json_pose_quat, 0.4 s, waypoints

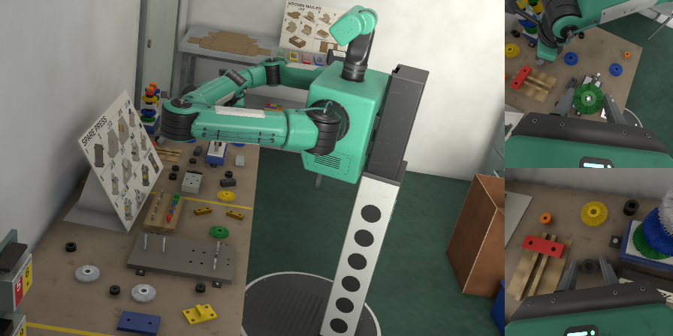R 719 -26 816, 42 40 -82, 68 -73 -1, 42. L 476 -13 977, 31 -48 -82, -84 -54 0, 56. Base. Camera -196 1773 1771, 25 -85 -46, -92 -35 15
{"right": {"position": [0.719, -0.026, 0.816], "rotation": [0.116, -0.888, -0.346, -0.280], "gripper": 0.042}, "left": {"position": [0.476, -0.013, 0.977], "rotation": [0.145, 0.838, -0.456, 0.263], "gripper": 0.056}, "base": [0.000, 0.000, 0.000]}

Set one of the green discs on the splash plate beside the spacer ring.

{"right": {"rotation": [0.117, -0.887, -0.350, -0.279]}, "left": {"position": [0.476, -0.013, 0.917], "rotation": [0.148, 0.834, -0.464, 0.260], "gripper": 0.046}}
